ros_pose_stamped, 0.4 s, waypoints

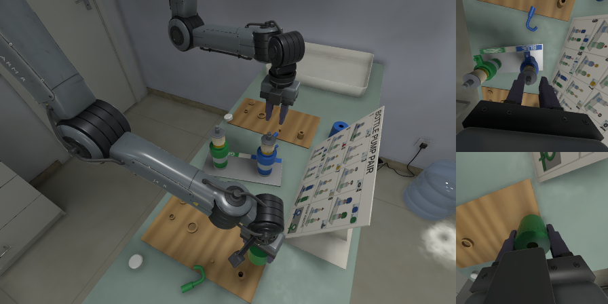R 465 -196 81, 0 0 -100, 99 -12 0, 59. L 370 129 256, 0 0 -100, 100 1 0, 32. Base. Camera 507 -407 724, -33 56 -76, 89 46 -4
right_pose: {position: {x: 0.4647, y: -0.1965, z: 0.0810}, orientation: {x: -0.750, y: -0.662, z: -0.002, w: 0.001}}
right_gripper: {position: 0.0594}
left_pose: {position: {x: 0.3700, y: 0.1292, z: 0.2559}, orientation: {x: 0.704, y: 0.710, z: 0.000, w: 0.000}}
left_gripper: {position: 0.0316}
base: {forward: 0.0000, left: 0.0000, turn_left: 0.000}

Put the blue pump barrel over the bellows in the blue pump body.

right_pose: {position: {x: 0.4642, y: -0.1960, z: 0.0891}, orientation: {x: -0.750, y: -0.662, z: -0.002, w: 0.001}}
right_gripper: {position: 0.0430}
left_pose: {position: {x: 0.3508, y: 0.2354, z: 0.2336}, orientation: {x: 0.526, y: 0.851, z: -0.001, w: -0.003}}
left_gripper: {position: 0.0803}
base: {forward: 0.0001, left: 0.0002, turn_left: 0.000}
